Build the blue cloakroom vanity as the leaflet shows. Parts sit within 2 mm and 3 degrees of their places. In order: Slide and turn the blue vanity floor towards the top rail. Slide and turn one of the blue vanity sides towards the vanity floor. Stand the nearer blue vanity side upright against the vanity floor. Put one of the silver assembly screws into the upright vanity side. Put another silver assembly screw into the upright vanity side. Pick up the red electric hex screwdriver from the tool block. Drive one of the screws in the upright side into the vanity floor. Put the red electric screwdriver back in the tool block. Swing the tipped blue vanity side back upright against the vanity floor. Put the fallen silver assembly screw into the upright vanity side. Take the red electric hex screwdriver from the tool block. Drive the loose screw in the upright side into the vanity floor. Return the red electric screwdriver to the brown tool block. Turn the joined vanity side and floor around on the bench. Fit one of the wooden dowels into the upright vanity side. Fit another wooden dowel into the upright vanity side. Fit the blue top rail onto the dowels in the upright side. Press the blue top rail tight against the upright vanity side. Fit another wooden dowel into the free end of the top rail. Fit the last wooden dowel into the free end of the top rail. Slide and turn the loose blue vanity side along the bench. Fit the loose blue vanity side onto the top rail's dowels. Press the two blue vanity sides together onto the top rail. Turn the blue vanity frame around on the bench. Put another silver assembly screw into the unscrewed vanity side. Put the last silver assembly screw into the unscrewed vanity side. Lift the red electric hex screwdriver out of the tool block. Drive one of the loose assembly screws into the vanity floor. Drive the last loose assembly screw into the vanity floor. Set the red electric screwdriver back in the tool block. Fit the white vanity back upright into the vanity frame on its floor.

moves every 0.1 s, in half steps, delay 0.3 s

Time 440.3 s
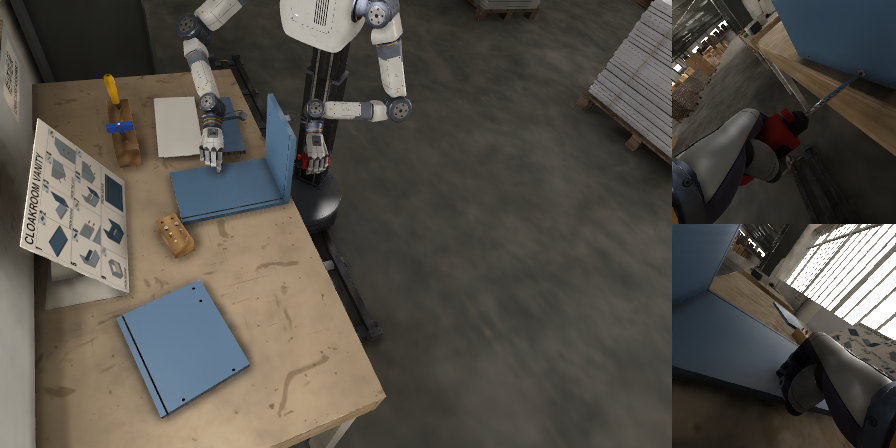C550 R443750506507588453514453413000t521544580i517551625m506544574r490540566l478539560e404694621 L520766536496599486473512595002t512464622i521441623m504453621r487446622l471439609e597717584

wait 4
Ri501494497 L494500494
hold
hold
hold
Ri501494497
L494502494
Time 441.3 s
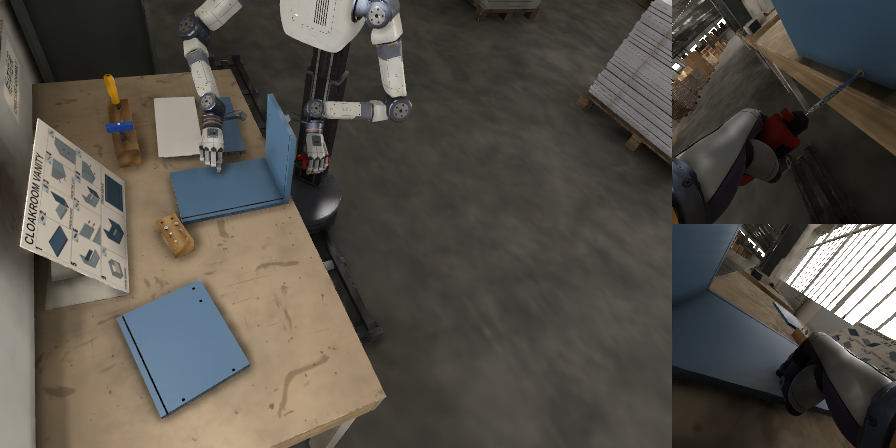C550 R443750506507588454514453413000t521544580i517551625m506544574r490540566l478539560e404694621 L520766536495599487473512596002t512464622i521441623m504453621r487446622l471439609e597717584

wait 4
L493500493
R504546507
L490500492
Ri501493497
Ri501493497 L487498491
L487498491t503474489l501501500
Ri501493497 L486498490
Ri501493497
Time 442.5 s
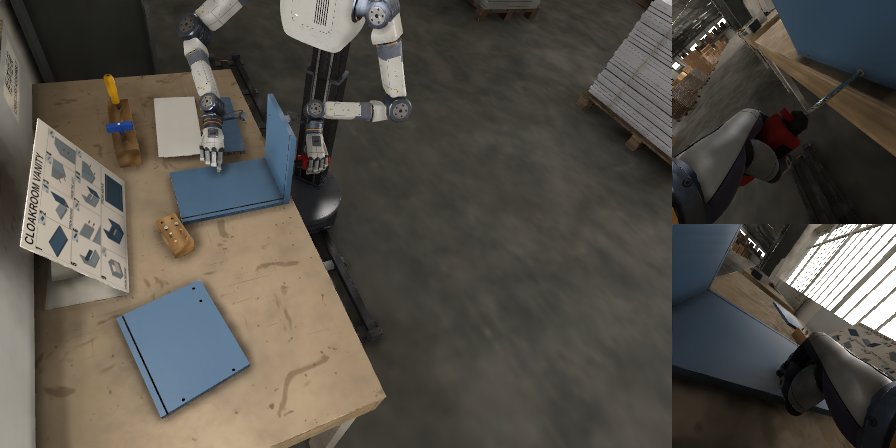C550 R443750507507588454514453413000t521544580i517551625m506544574r490540566l478539560e404694621 L520766536495599487472512595002t512464622i521441623m504453621r487446622l471439609e597717584

Ri501493497 L485498491
R506546506i501493497
L485498491
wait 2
Lt507473489l502502500
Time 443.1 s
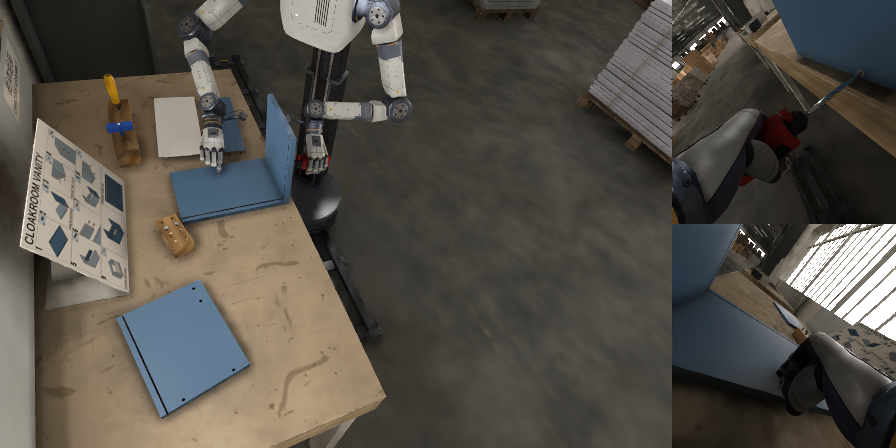C550 R443750507507588454514453413000t521544580i517551625m506544574r490540566l478539560e404694621 L520766536494599487472511595002t512464622i521442623m504453621r487446622l470438609e597717584

Ri501492497
hold
hold
hold
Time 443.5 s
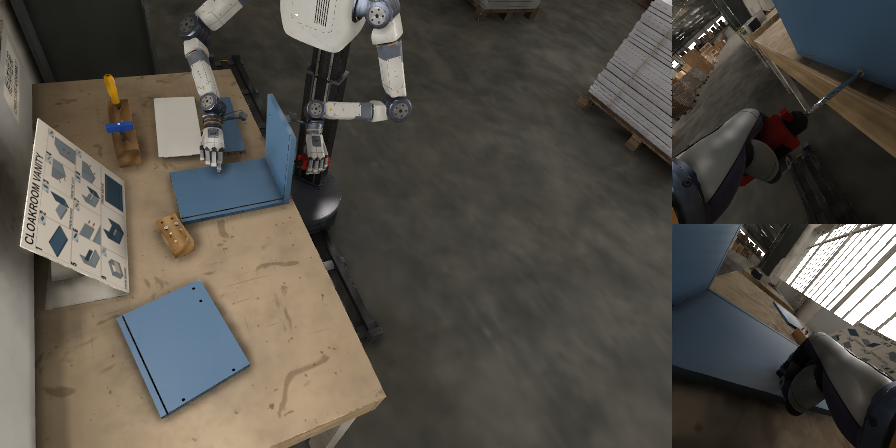C550 R443750507507588454514453413000t521544580i517551625m506544574r490540566l478539560e404694621 L520767536494599487472511596002t513465622i521442623m504453621r487446622l471438609e597717584

hold
hold
hold
hold
L484496486
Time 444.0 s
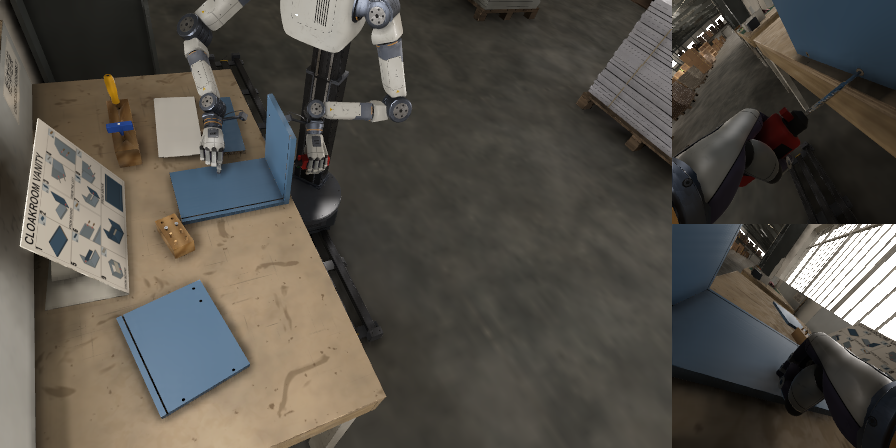C550 R443750507507588454514453413000t521544580i517551625m506544574r490540566l478539560e404694621 L520767536494599488473510596002t513465622i521442623m504453621r487446622l471439609e597717584

hold
L483496487
hold
Ri501491496
R506546506
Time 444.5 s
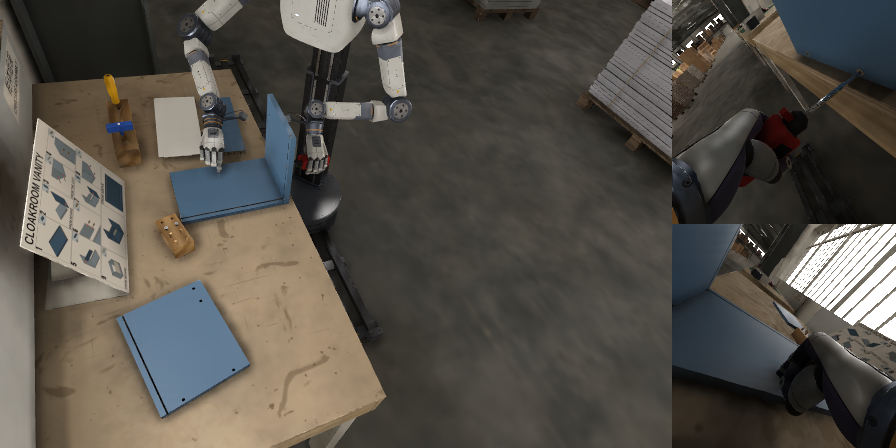C550 R443750507507588454514453413000t521544580i517551625m506544574r490540566l478539560e404694621 L520767536493599488473509596002t513465622i521442623m504453621r487446622l471439609e597717584

hold
hold
Ri502491496
hold
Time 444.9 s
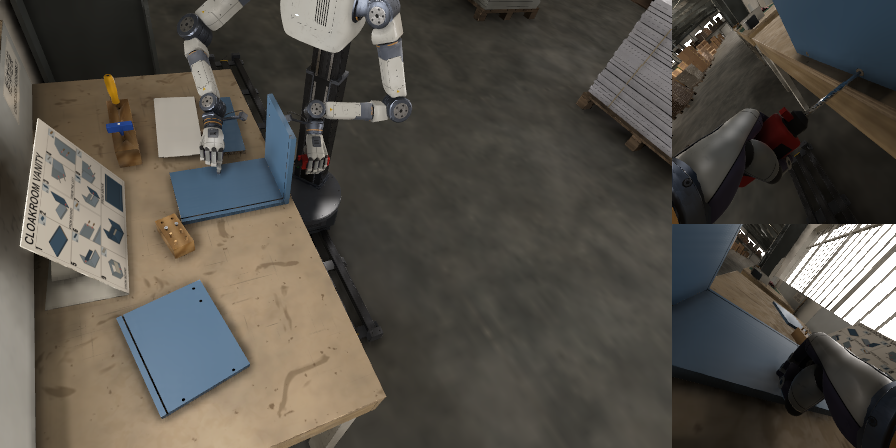C550 R443750506507588454514453413000t521544580i517551625m506544574r490540566l478539560e404694621 L520767536493599489472509596002t513465622i521443623m504453621r487446622l471439609e597717584

hold
R506546506 L485496488
R503546505 L488496489494500494500e489502490
L492498491495500496500
R500546504 L495498492496500498500
L497498492498500497500
